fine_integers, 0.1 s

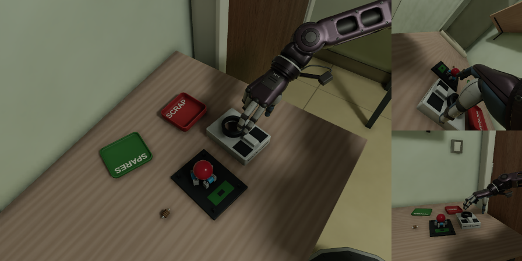R 457 -243 80, 20 26 -95, 43 84 32, 81, tips 12 -10 103, 20 89 104, 6 89 105, -8 34 55, -18 33 50. Base. Camera 430 203 664, 21 -54 -82, -95 -31 -4
45738,-24330,8041,7112,28876,4581,8060,1224,-1023,10327,1959,8894,10437,557,8945,10536,-801,3423,5532,-1776,3298,5011,0,0,0

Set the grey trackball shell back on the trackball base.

45694,-24308,6897,7114,28882,4577,7600,1225,-422,10428,1959,8393,10537,548,8428,10542,-803,3422,5537,-1759,3308,5014,-9,-11,0
